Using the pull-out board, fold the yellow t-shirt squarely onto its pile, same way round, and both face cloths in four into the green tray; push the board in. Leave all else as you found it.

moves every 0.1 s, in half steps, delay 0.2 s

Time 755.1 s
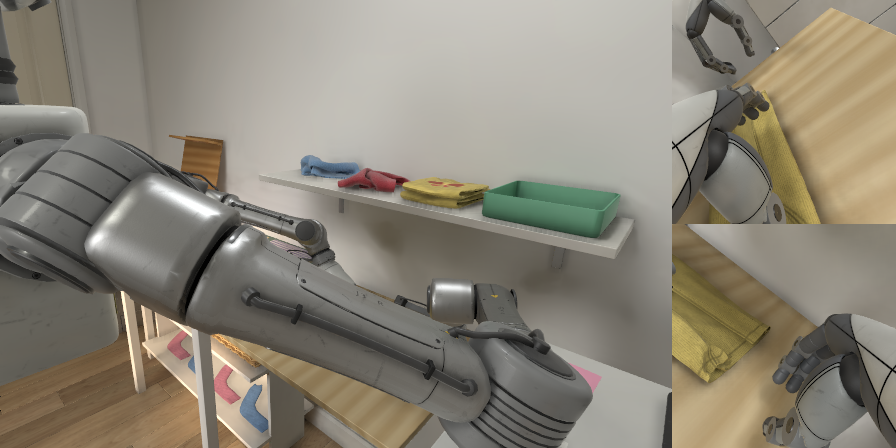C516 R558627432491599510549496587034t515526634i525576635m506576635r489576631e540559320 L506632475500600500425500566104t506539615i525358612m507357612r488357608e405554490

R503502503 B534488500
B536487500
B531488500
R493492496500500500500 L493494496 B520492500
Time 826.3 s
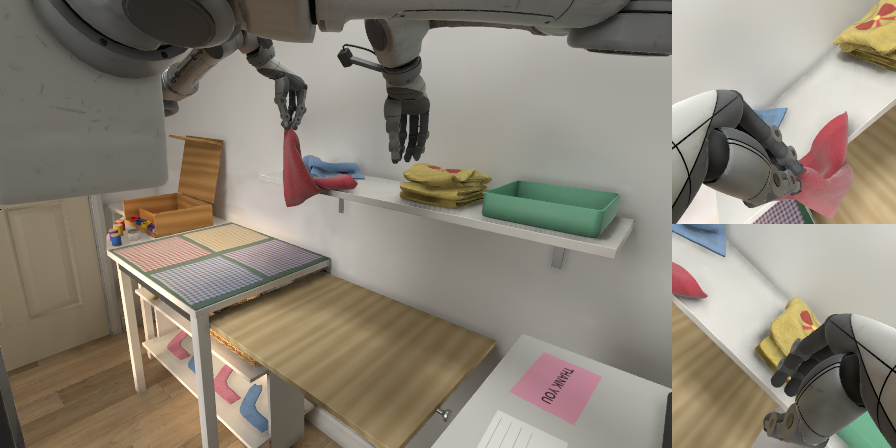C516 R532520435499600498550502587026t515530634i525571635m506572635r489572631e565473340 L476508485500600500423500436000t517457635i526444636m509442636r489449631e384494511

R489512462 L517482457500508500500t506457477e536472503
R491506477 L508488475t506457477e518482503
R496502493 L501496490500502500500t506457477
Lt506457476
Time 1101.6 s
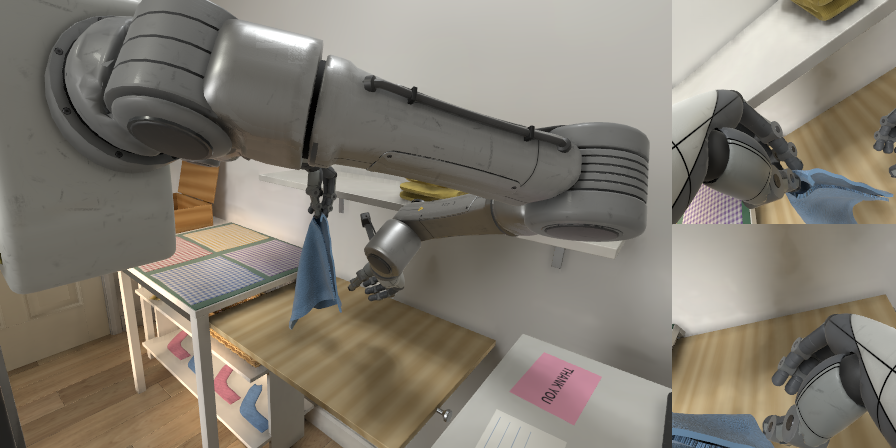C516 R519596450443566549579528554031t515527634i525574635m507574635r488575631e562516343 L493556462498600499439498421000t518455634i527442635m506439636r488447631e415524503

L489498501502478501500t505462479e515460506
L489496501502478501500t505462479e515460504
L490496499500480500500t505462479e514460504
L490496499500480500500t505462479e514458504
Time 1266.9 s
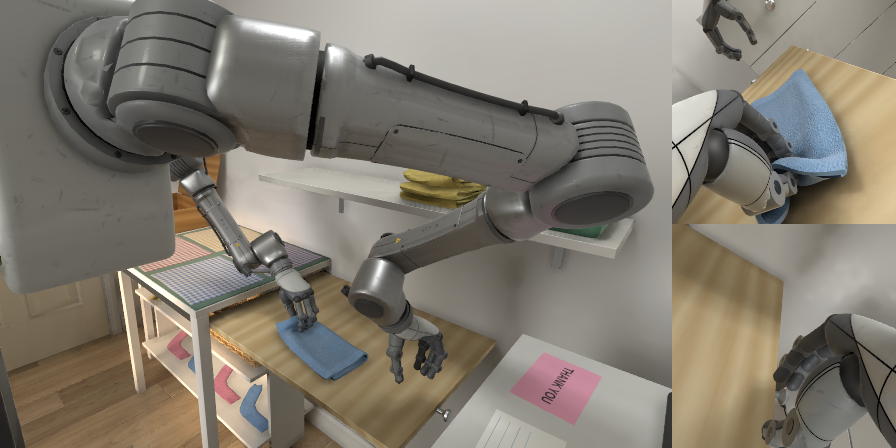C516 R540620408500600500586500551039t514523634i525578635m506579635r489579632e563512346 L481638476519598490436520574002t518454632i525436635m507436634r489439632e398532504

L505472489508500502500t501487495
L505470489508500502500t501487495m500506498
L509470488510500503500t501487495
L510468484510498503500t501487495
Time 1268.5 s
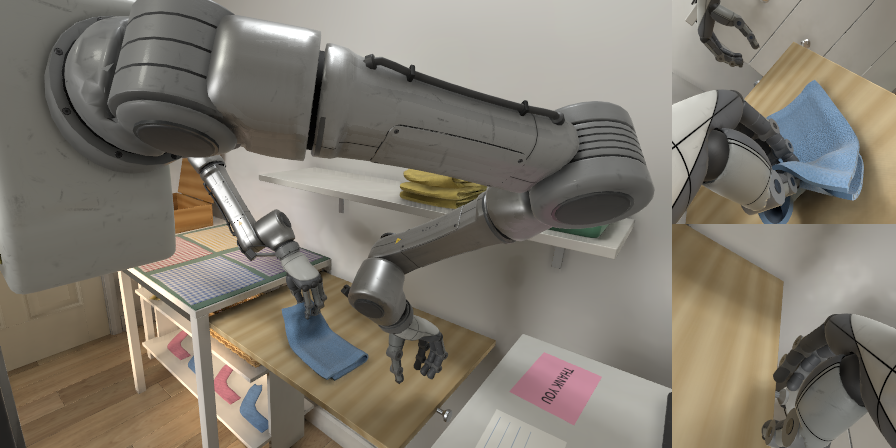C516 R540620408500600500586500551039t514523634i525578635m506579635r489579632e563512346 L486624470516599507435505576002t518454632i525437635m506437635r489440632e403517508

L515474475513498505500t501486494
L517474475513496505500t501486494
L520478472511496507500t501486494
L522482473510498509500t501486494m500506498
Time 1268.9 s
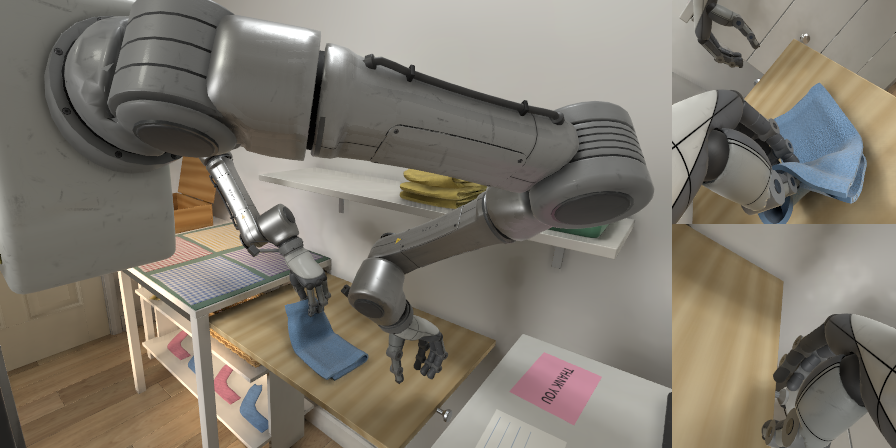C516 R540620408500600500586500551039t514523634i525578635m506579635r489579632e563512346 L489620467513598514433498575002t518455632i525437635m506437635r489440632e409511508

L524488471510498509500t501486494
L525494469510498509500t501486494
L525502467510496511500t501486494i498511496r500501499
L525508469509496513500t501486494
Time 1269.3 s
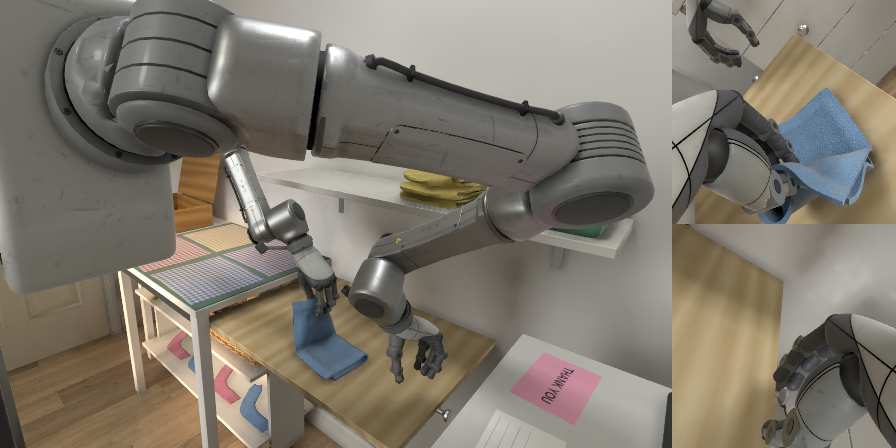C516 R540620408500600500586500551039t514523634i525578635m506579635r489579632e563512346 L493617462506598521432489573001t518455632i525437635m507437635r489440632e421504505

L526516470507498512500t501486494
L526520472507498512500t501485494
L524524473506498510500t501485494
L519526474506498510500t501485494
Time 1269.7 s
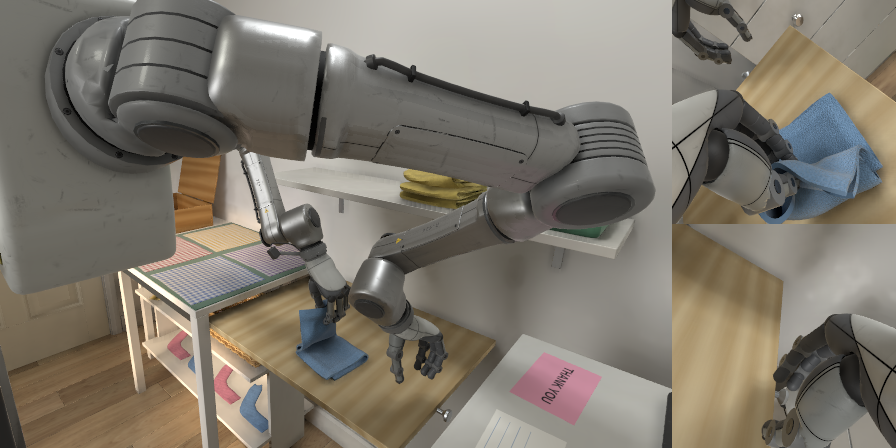C516 R540620408500600500586500551039t514523634i525578635m506579635r489579632e563512346 L499620456498596527432479570002t518455632i524437635m507437635r489441631e437499497

R498498499 L518526478504498509500t501485494r500501500
L515526481502498507500t501485494
L512524485500498506500t501485494
L507522487501500504500t501485494
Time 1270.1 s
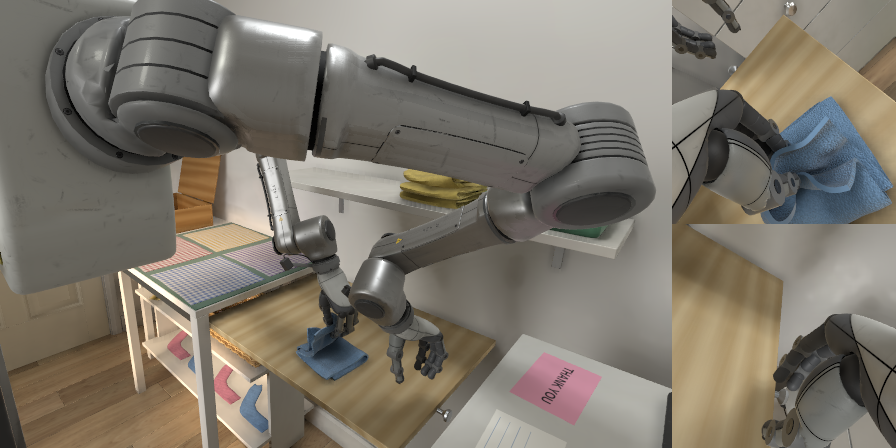C516 R540620408500600500586500551039t514523634i525578635m506579635r489579632e563512346 L503625451490595530433472568002t518455632i524437635m507437635r489441631e450499487

L509518490501500502500t501485494
L504514491501500502500t501485494
L503508497t501485494
L499502498t501485494
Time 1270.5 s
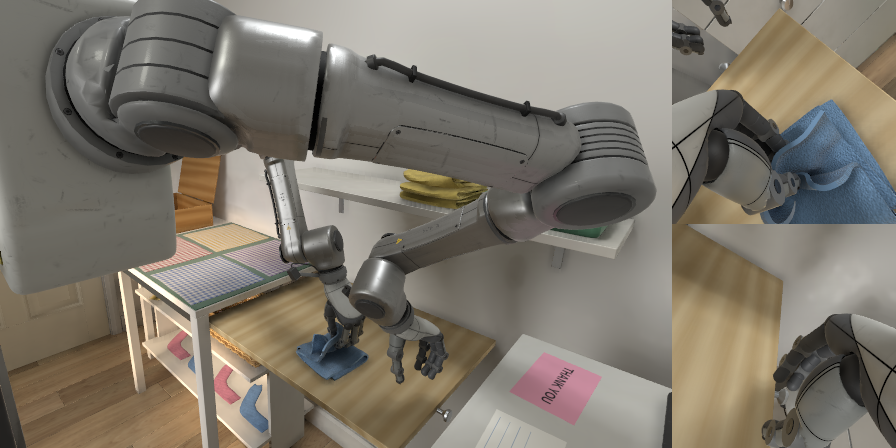C516 R540620408500600500586500551039t514523634i525578635m506579635r489579632e563512346 L505630448487594530433469568002t518455632i524437635m507437635r489441631e456502481

Lt501485494
Lt501485494
Lt501485494
Lt501485494
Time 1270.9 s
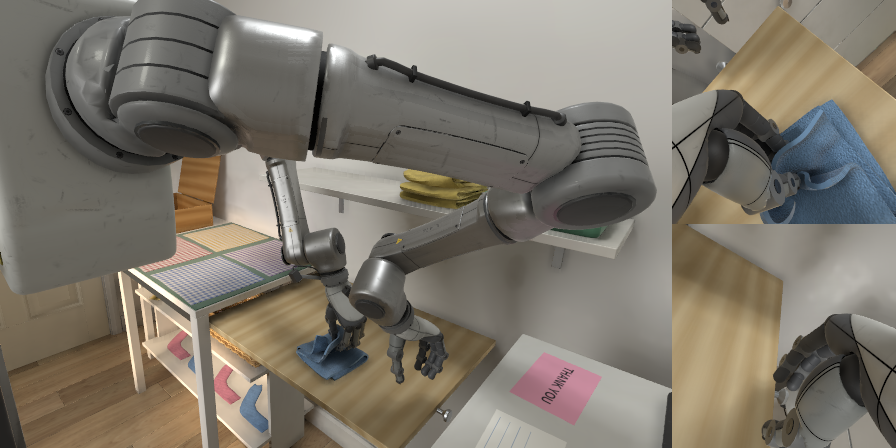C516 R540620408500600500586500551039t514523634i525578635m506579635r489579632e563512346 L506631448486594531434468568002t518455632i524437635m507437635r489441631e457503480

L496498501t501485494
Lt501485494
Lt501485494
Lt501485494
Lt501485494
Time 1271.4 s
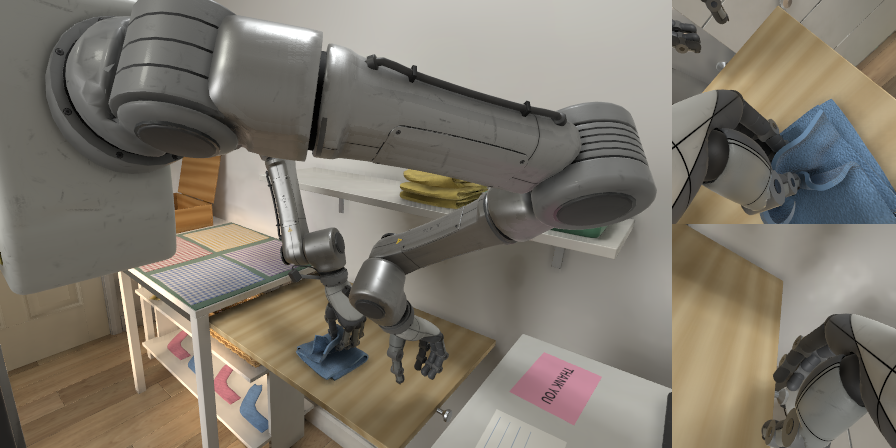C516 R540620408500600500586500551039t514523634i525578635m506579635r489579632e563512346 L505631448486594531434468568002t518455632i524437635m507437635r489441631e457503480

Lt501485494
Lt501485494
L501498498500496500500t501485494
L501498496502492501500t501485494
L503498495501490502500t501485494
L504500493501492502500t501485494
L504500493502492501500t501485494
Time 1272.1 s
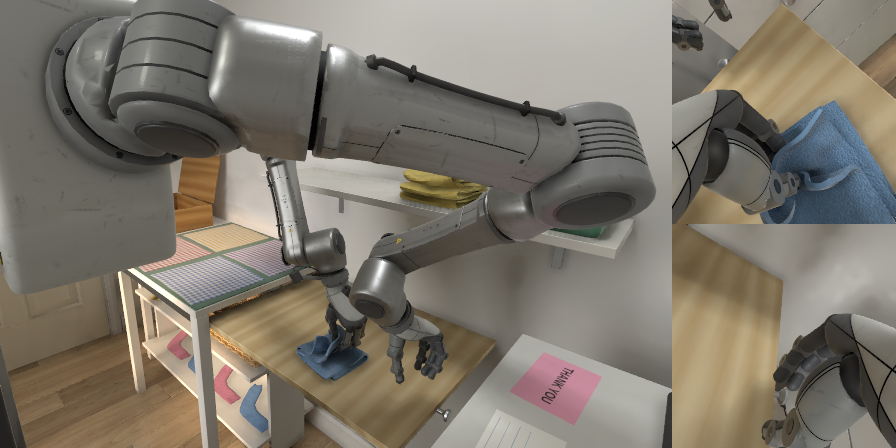C516 R540620408500600500586500551039t514523634i525578635m506579635r489579632e563512346 L506631448485594531431468565002t518455632i524437635m507437635r489441631e457503479

L504498493502490501500t501485494e509506490
L504498493501490502500t501485494e506506491
L502498492501492502500t501485494
L499498496502494501500t501485494
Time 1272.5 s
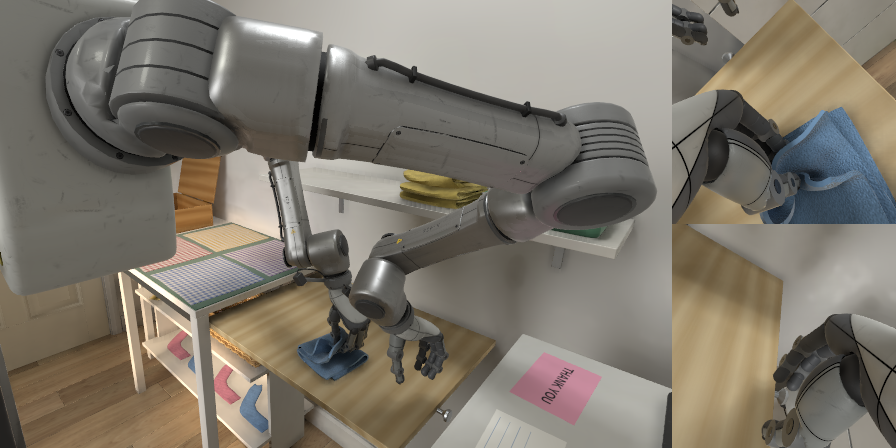C516 R540620408500600500586500551039t514523634i525578635m506579635r489579632e563512346 L507631446481593530428466560002t518455632i524438635m507437635r489441631e459503477

Lt501485494
L498498499t501485494
Lt501485494
Lt501485494
L501500496499500498500t500489496i499508497m499504498r500499500
L504502493t499499499i500503499m500501499r500496500
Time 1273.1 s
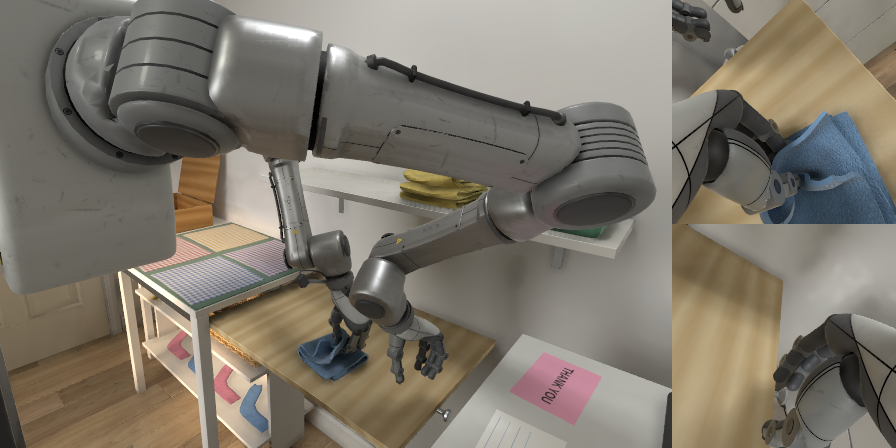C516 R540620408500600500586500551039t514523634i525578635m506579635r489579632e563512346 L508631446479593531426465557002t518455632i524438635m507437635r489441631e460503476

L507502489497502497500t498509501i500496500m500496500r500492500e495518503
L509500488497502495500t499508502i500498501m500498501r500495500e492522506
L509498488497500495500t498511502i500494501m500495501r500494500e492522506
L509498488497500495500t499504501i500498500m500498500r500498500e493516504
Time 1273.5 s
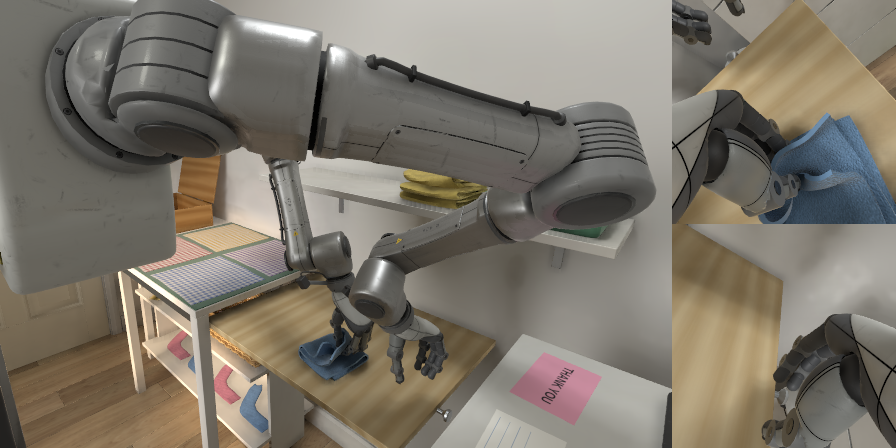C516 R540620408500600500586500551039t514523634i525578635m506579635r489579632e563512346 L509632444481594529426466558005t517458633i525437635m507436635r489437631e459505477

L510498484497502497500t499505500i500495500m500495500r500495500e493518502
L512500487497502497500t500499500i500499500m500499500r500499500e496518499
L512498487497502495500t500503500i500497500m500497500r500497500
L510498486497502495500t500501500i500499500m500499500r500499500
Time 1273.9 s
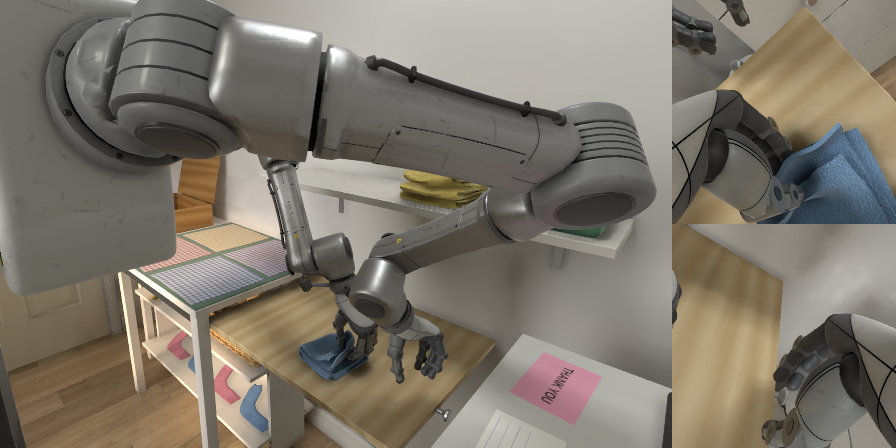C516 R540620408500600500586500551039t514523634i525578635m506579635r489579632e563512346 L512632441484595527425470559019t516467635i525432635m507432635r489431631e457509478

L510498486497502495500t499504500i500496500m500496500r500496500
L510498486497502495500t499504500i500496500m500496500r500496500
L507494487497502495500
L507486487496500493500r500498500
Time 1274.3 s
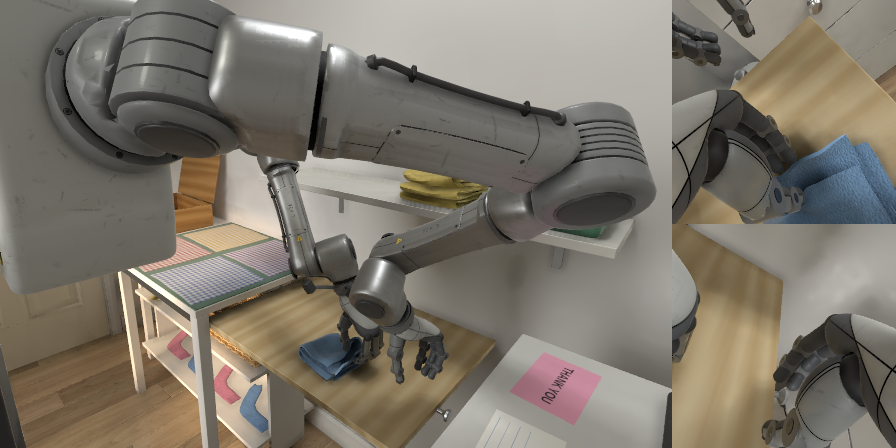C516 R540620408500600500586500551039t514523634i525578635m506579635r489579632e563512346 L515632439486596526425473561024t515470634i525429635m507429635r489428631e457511478

L509482490496500493500
L507480489498500493500
L504474493498500491500
L499468498498500491500
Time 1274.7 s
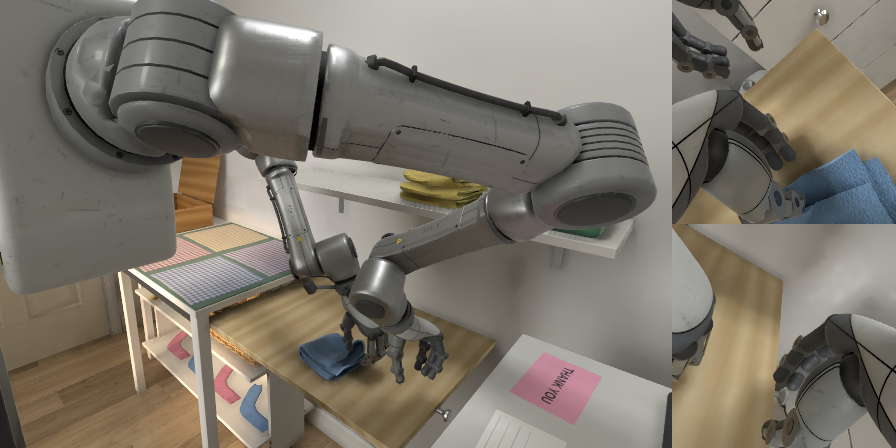C516 R540620408500600500586500551039t514523634i525578635m506579635r489579632e563512346 L517630436491597523425478562031t515473635i525426635m507426635r489425632e455513480

L498464501498500491500
L496464501498498491500
L496476501498498493500
hold
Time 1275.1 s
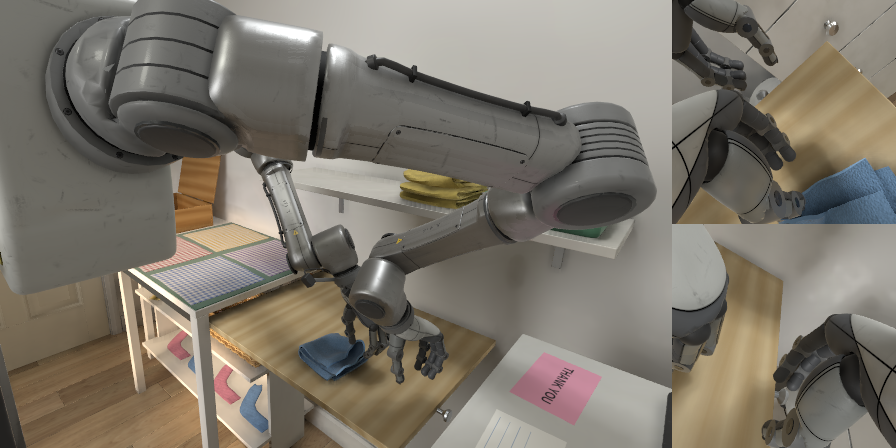C516 R540620408500600500586500551039t514523634i525578635m506579635r489579632e563512346 L518624435496597522424483562031t515473635i525426635m507426635r489425632e451512484

hold
L498498499
L496496501
R498496499500502500500 L481484518499498498500
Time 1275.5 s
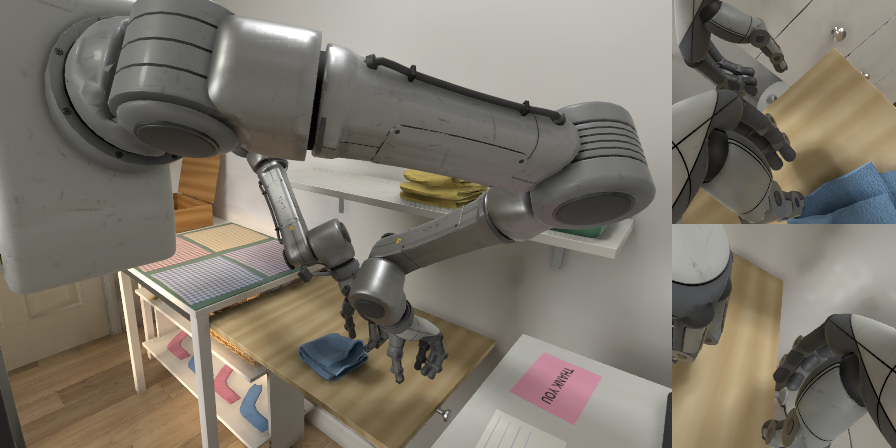C516 R540620408500600500586500551039t514523634i525578635m506579635r489579632e563512346 L518621435499598521423486562031t515473635i525426635m507426635r489425632e448513486

R496496501500504500500 L466468537496494493500
R496494501501506498500 L454462548494492490500
R496496501501506498500 L450464551494490492500
R498496501500508500500 L447466552494488492500
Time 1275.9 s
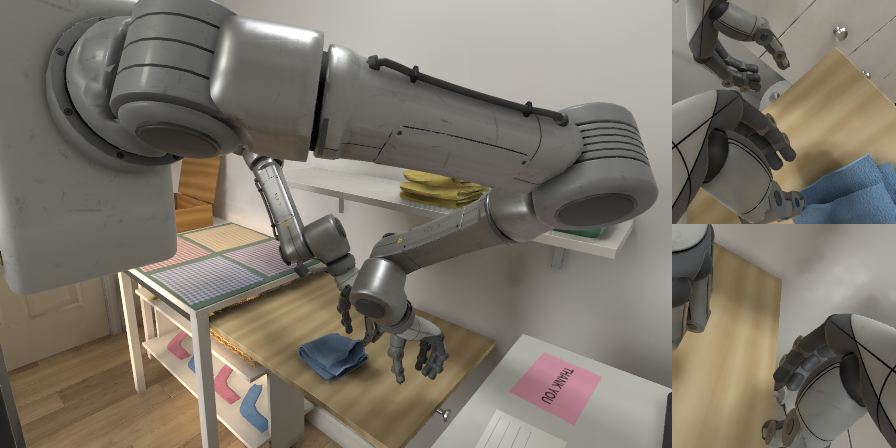C516 R541620408500600500587500550039t514523634i525578635m506579635r489579632e563512346 L515618439501598520421488561031t515473635i525426635m507426635r489425632e443512491

R500498500500512500500i500501500 L445470554494488492500
R498496501501514498500 L444474558496486493500
R496496501501514498500 L441478561496486493500
R498496501501514498500 L441478561498484493500
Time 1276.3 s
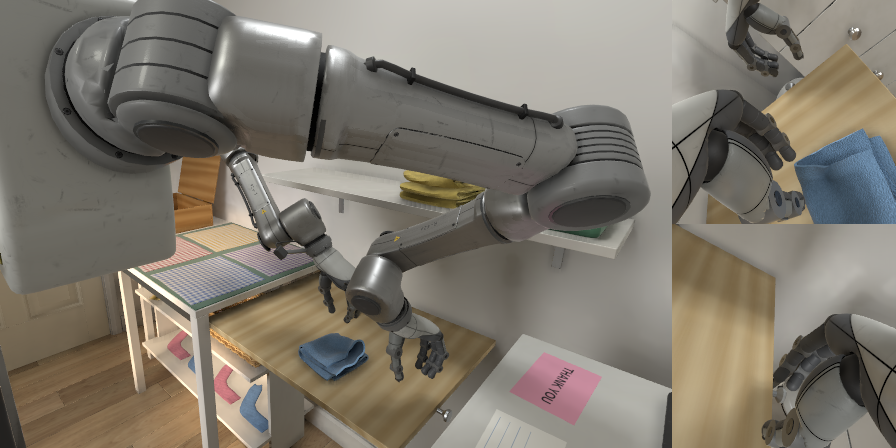C516 R541619408500600501590500544040t514523634i525578635m506579635r489579632e562513347 L505611449505599516416496555031t515473635i525426635m507426635r489425632e425512502

R498496501501514498500t500499500m500501500r500501500 L441478559498484493500e413492525
R498498501501514498500 L441478559495484495500e412488521
R498498499501514498500 L441478559495486495500
R498496499501514498500 L441480559498484493500
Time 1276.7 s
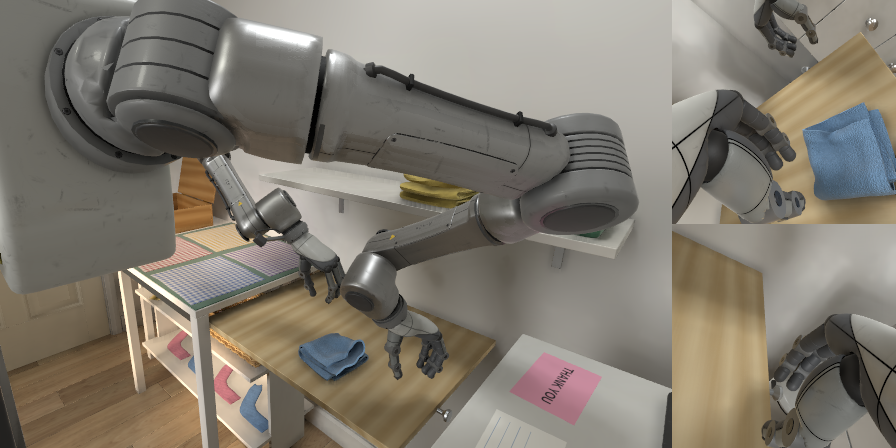C516 R540619409502600501594498535040t514523634i525579635m506579635r489579632e562515349 L494606462509599515411501545031t515473635i525426635m507426635r489425632e405512509

R498496501502514499500i500501500r500501500 L442482557498484493500
R499498502502514499500 L445484554497482495500
R499498502501516498500 L447486552497482497500
R498496501501514498500 L448490551499480498500
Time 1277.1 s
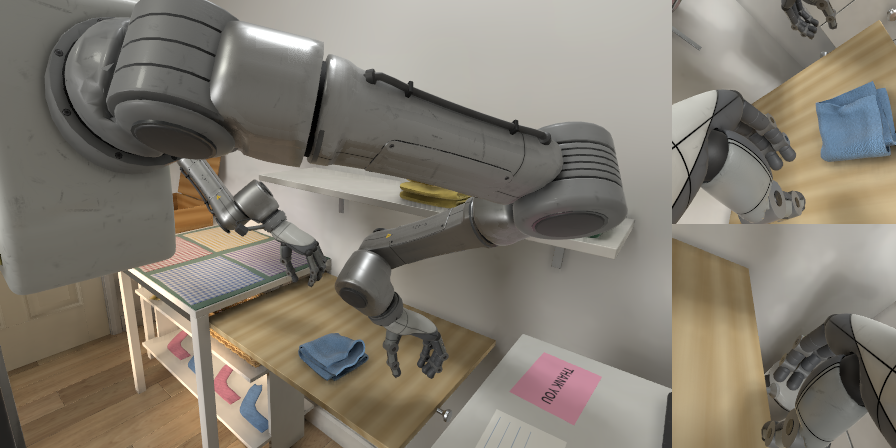C516 R540618409503600502597497525041t514522634i525579635m506580635r489580632e561517350 L482602474512598513406507534031t515473635i525426635m507426635r489425632e384511512

R498496499501514498500t500499500i500501500m500501500 L448492551499480498500
R498498499501514498500 L448490551499480498500
R500498500502514499500 L450490551497480497500e443488489
R499498502502514499500 L450490549497480497500
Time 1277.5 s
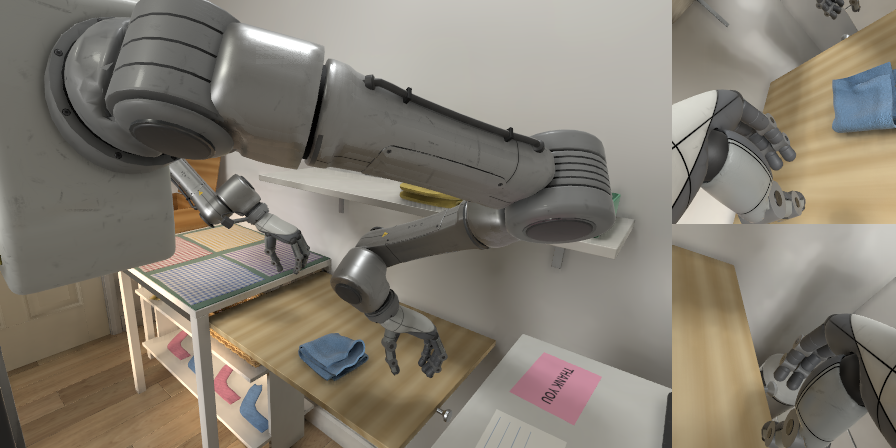C516 R540618409504600502599496515042t514522634i525580635m506580635r489581632e560519352 L471600486512598513403509521031t515473635i525426635m507426635r489425632e368510510

R500496500501516498500t500499500r500501500 L450492549499482498500
R498496499500514500500 L448492549499482498500
R500496500501514498500i500501500m500501500 L448492549499480498500
R500498500502514499500 L448492549499480498500
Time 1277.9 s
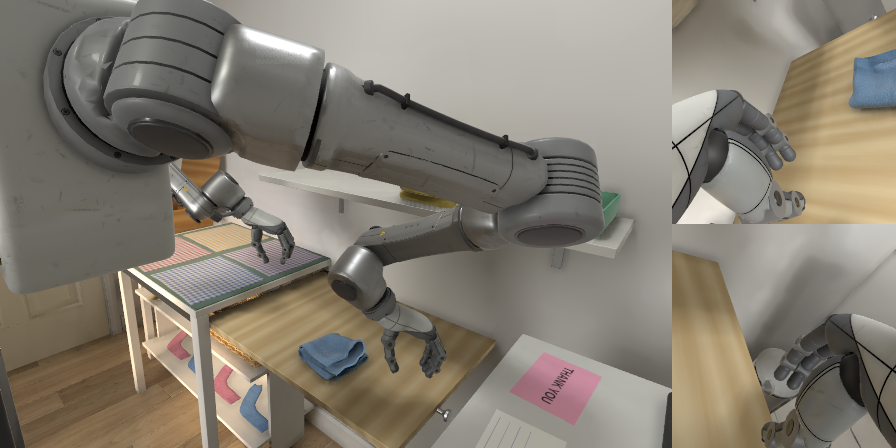C516 R540618410505600502600495504044t514521634i525581635m506581635r489581632e559521354 L461598496512598513401512507031t515473635i525426635m507426635r489425632e355508508

R498498499502514499500 L451492547499480498500
R498498499500510500500 L467494531
L487496511500494500500
R502500499500500500500
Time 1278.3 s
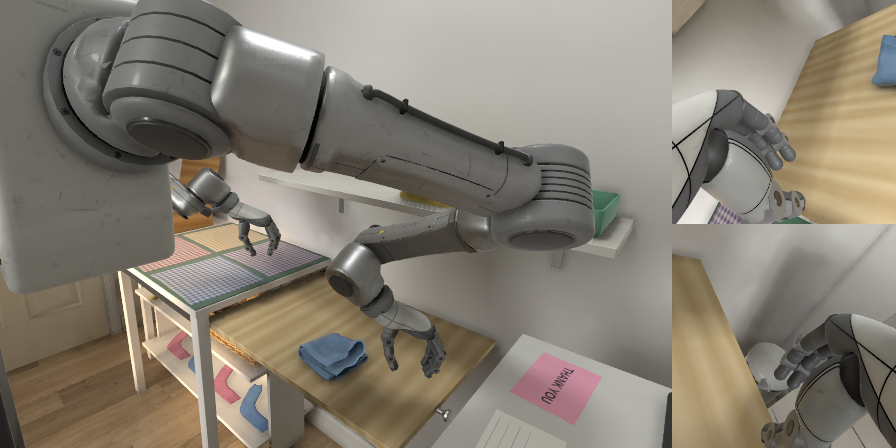C516 R540617410506600503600494494045t514521634i525582635m506582635r489582632e559523355 L450597507512598513401513493031t515473635i525426635m507426635r489425632e344506503

hold
hold
hold
R499498498 L499498496
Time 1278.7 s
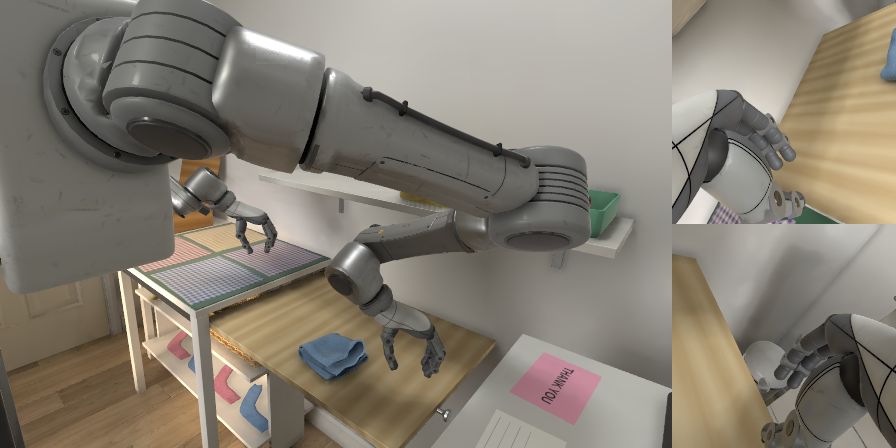C516 R540618411506600502600494492045t514521634i525582635m506582635r489582632e558523356 L449596509512598513401513490031t515473635i525426635m507426635r489425632e342505503

L502498494
hold
hold
hold
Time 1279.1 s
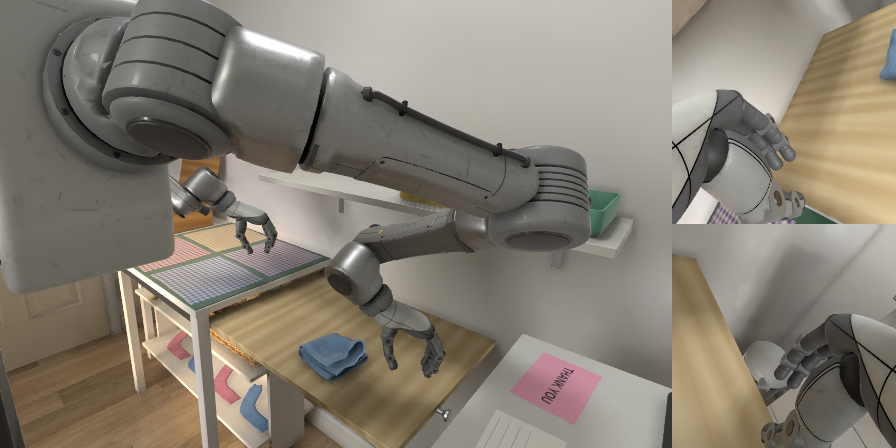C516 R540617410506600502600494492045t514521634i525582635m506582635r489582632e558523356 L449596508512598513401513490031t515473635i525426635m507426635r489425632e342506503

R485496511501514502500t500502500r500499500
R469496525503526503500t500501500i500499500m500498500e483518541
R460496533503534505500t500504500i500498500m500499500e477518556
R460496533503534505500t501509499i500495500m500498500r500499500e477512558
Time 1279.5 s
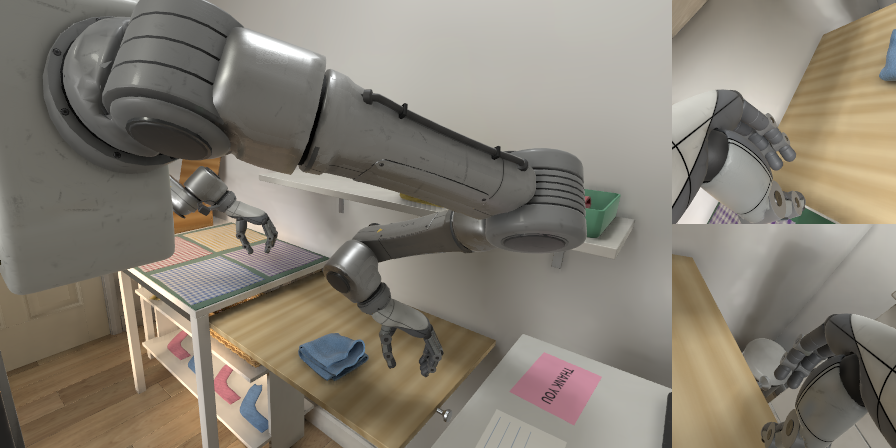C516 R538617412505600503599495486044t514521634i525582635m506582635r489581632e558524357 L449596508512598513401513490031t515473635i525426635m507426635r489425632e343506503

R461496531503534505500t500501500i500501500m500500501e476512554
R463496530503532505500i500499500m500499500r500498500e476508552
R463498530505532505500m500499500e476504552
R463500530505530505500e474504551
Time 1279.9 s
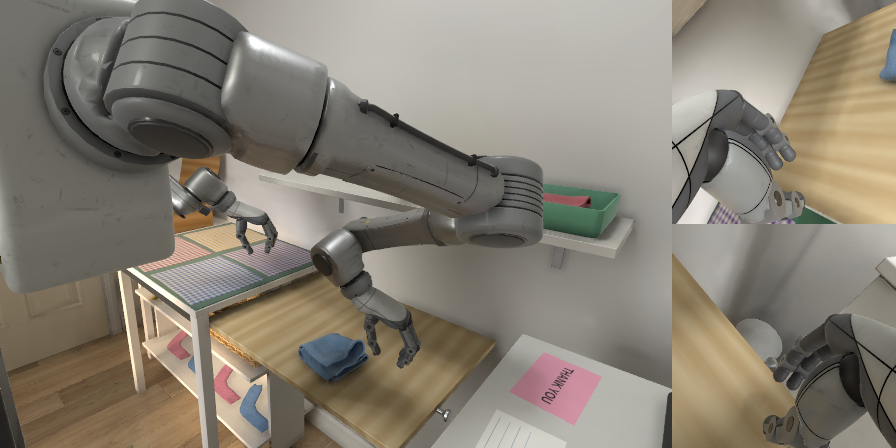C516 R530617419503600504593499463038t515526634i525580635m506580636r489580632e553527368 L449596508512598513401513490031t515473635i525426635m507426635r489425632e343506503

R461506531505528505500t500499500m500499500e472512542
R461510531505524505500m500499500
R460516529505522503500
R460518529505520503500
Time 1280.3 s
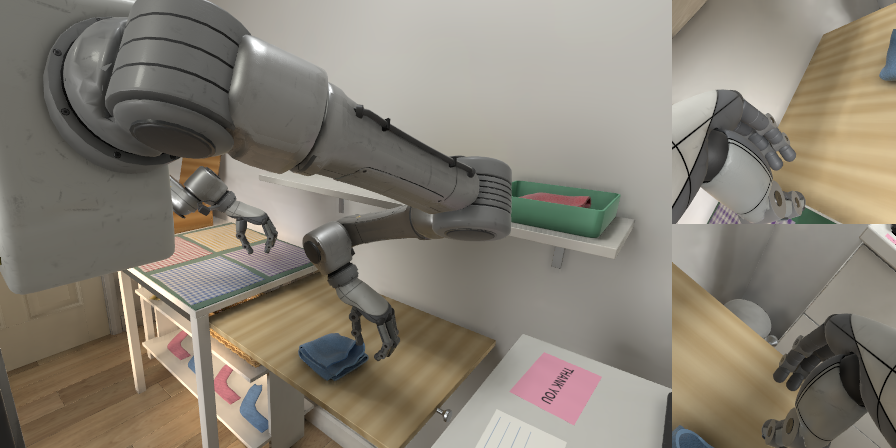C516 R522617426500600507583503444039t514523634i525578635m506579635r489579632e548528378 L449596508512598513401513490031t515473635i525426635m507426635r489425632e343506503

R460518529507520504500
R461518529507520506500
R464520526505518503500t500501500i500499500
R469522523505514503500
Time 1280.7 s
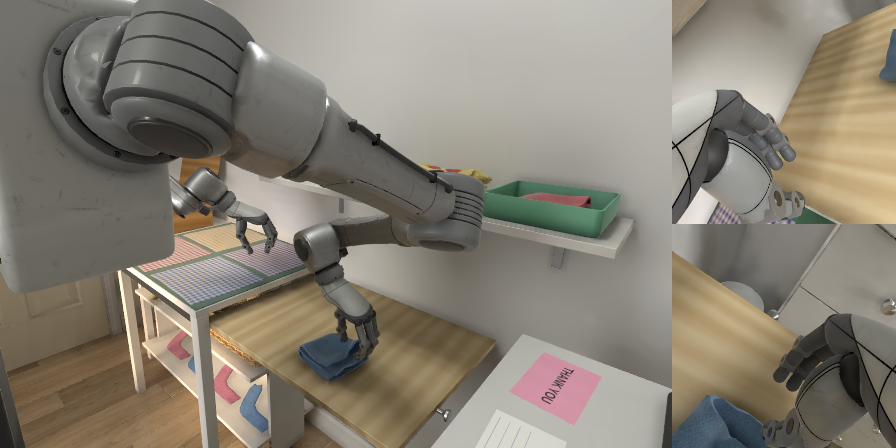C516 R514621433499599510573508432039t514523634i525578635m506578635r489579632e541535383 L449596508512598513401513490031t515473635i525426635m507426635r489425632e343506503

R475526518503510503500
R482530512503506503500
R490532508502504501500
R493532502
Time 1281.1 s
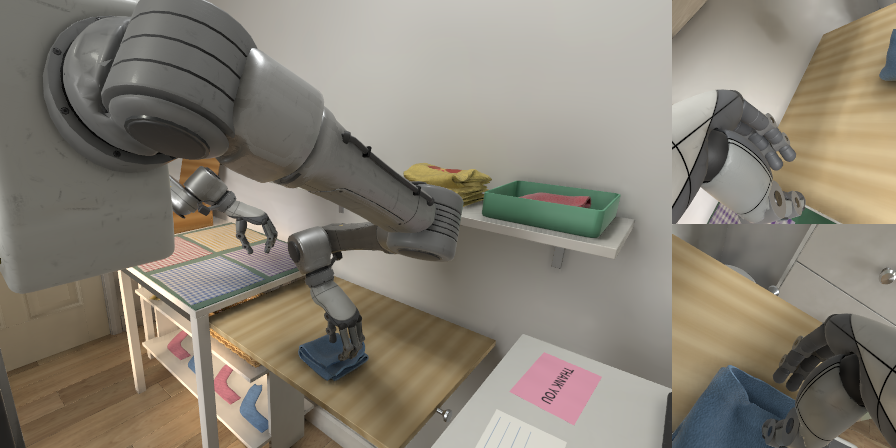C516 R507627438498599513566511426038t514524634i525577635m506578635r489579632e535540388 L449596508512598513401513490031t515473635i525426635m507426635r489425632e343506503

R496528501
R498522499
R500516500
R501512498
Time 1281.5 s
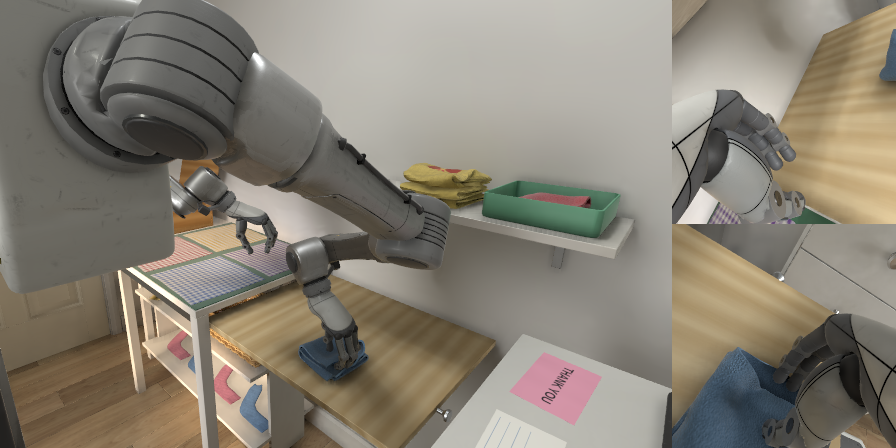C516 R506633440498599513565511425038t514524634i525577635m506578635r489579632e531544389 L449596508512598513401513490031t515473635i525426635m507426635r489425632e343506503

R499506498
Rm500499500
Rr500499500
hold
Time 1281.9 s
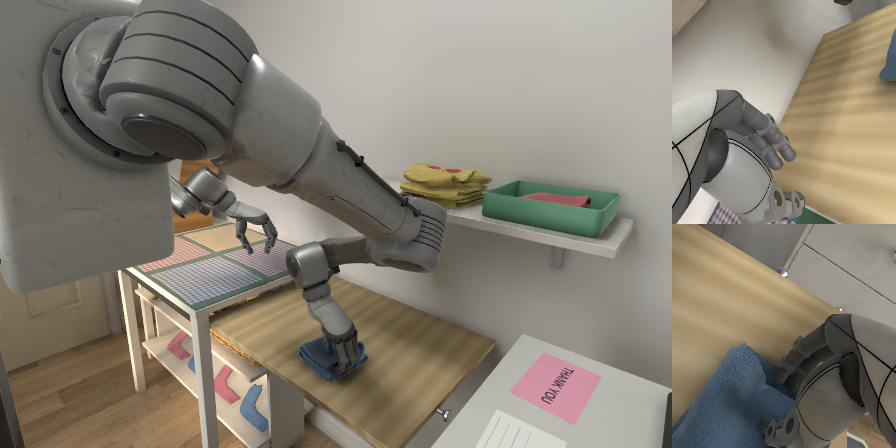C516 R506635440498599513565511425037t514524634i525577635m506577635r489578632e530545389 L449596508512598513401513490031t515473635i525426635m507426635r489425632e343506503

Ri500501500
R501500498499500498500
R499500498497500497500t500501500i500499500m500498500r500498500
R501500498t500505499i500498500r500496500
R501500496t501517497i499492499m500496499r500495500
R503500495t503529491i499485496m500492497r500496500
R504500493502500501500t504535486i498480494m500489497r500496500
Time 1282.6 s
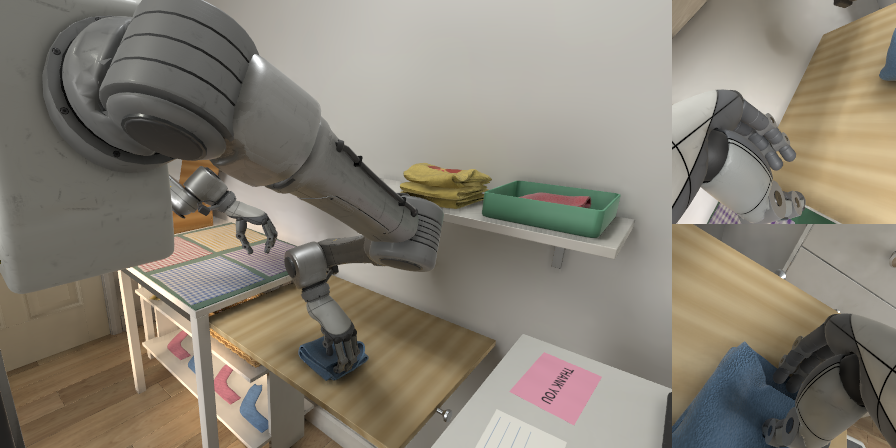C516 R506636440499599512565509425035t514525634i525576635m506576635r489576632e529545390 L449596508512598513401513490031t515473635i525426635m507426635r489425632e343506503

Rt502523491m500491498r500495500
R502500494502500501500t499510497i499491498r500495500
R502500494501500502500t499505499i500492499m500496500r500495500
R504500493503500503500t498501500i500494499m500497500r500495500
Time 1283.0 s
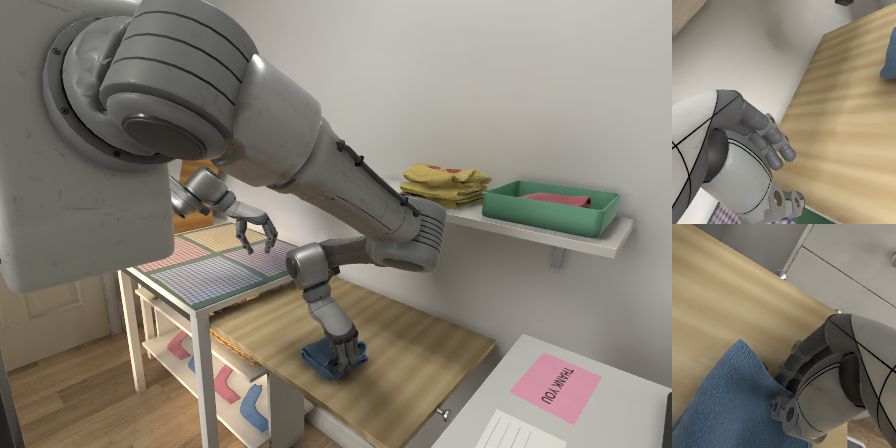C516 R507636439499599512565510425002t519549628i524565633m506567633r489570632e530545389 L449596508512598513401513490031t515473635i525426635m507426635r489425632e343506503

R504500493t498498501i500496499m500498500r500496500
R504500493t498497502m500499501
R503500495501500502500t498495502i500499500m500500501
R503500495503500503500t498492503i500502501m500501501r500503500
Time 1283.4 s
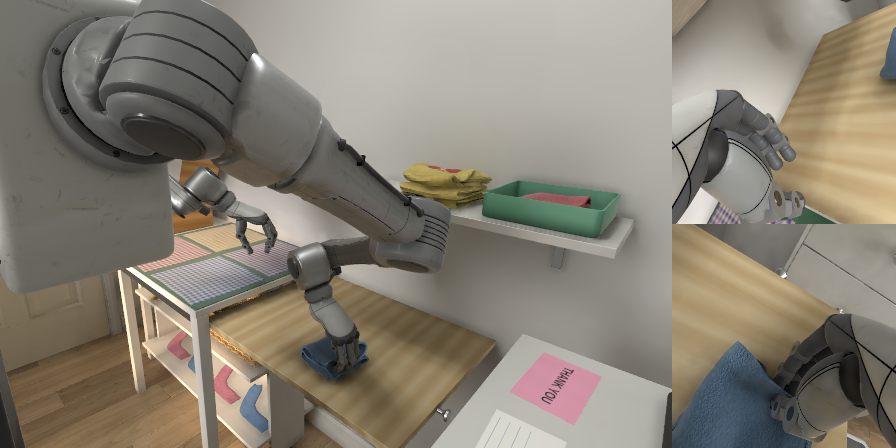C516 R507636438498599514565512425002t518547630i524564634m506565634r489565632e532545388 L449596508512598513401513490031t515473635i525426635m507426635r489425632e343506503

Rt498490503i501504502m500503501r500505500
R501500496t498491502
Rt499492502i501504501m500503501
Rt499494501m500503501
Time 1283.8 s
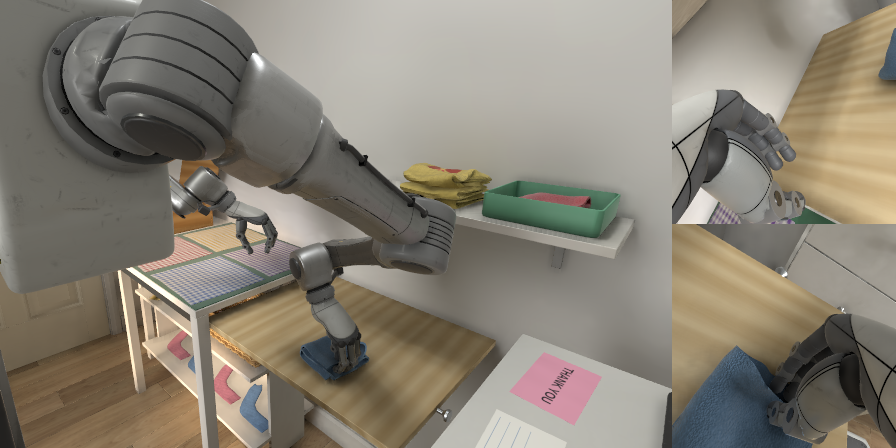C516 R508636438496599515565514425010t517539633i524565635m506565635r489566632e533545386 L449596508512598513401513490031t515473635i525426635m507426635r489425632e343506503

Ri500502500
hold
R501498498
R501492498
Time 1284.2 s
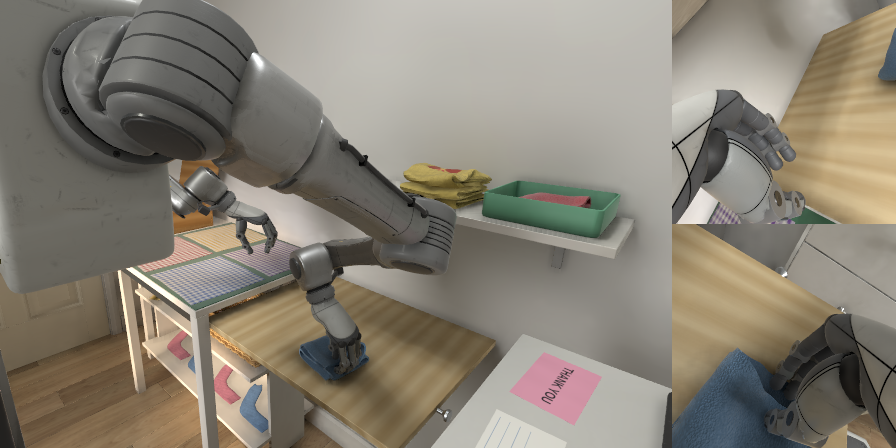C516 R508636438496599515565514425019t516532634i525568635m506567635r489568632e533545386 L449596508512598513401513490031t515473635i525426635m507426635r489425632e343506503

R499484498
R498480499m500502501
R497476503499500498500i500501500m500502500r500502500
R496472509497500497500e492494514
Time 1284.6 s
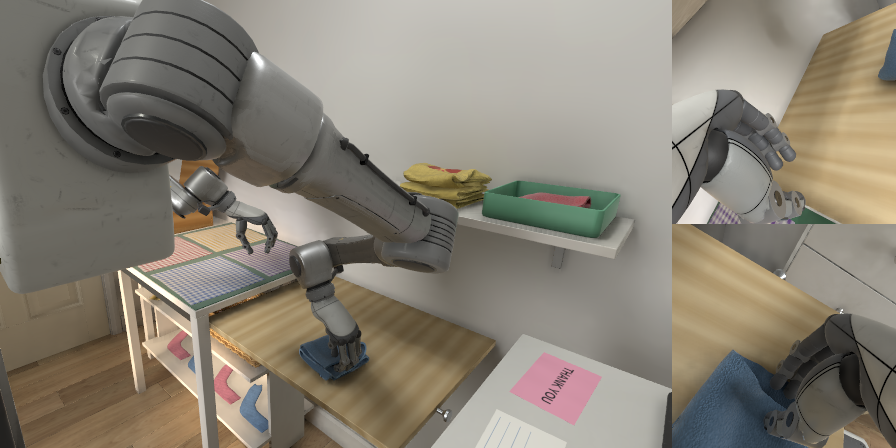C516 R508634438496599515565514425022t515531635i525569636m506569636r489568632e533544386 L449596508512598513401513490031t515473635i525426635m507426635r489425632e343506503

R493470513495500497500i500502500m500502500r500503500
R490472516493500494500t500499500i500502500m500502500
R487476519492500492500i500502500r500502500e474482543
R484484523492502492500t500497500i500503500m500503500r500503500e467486549
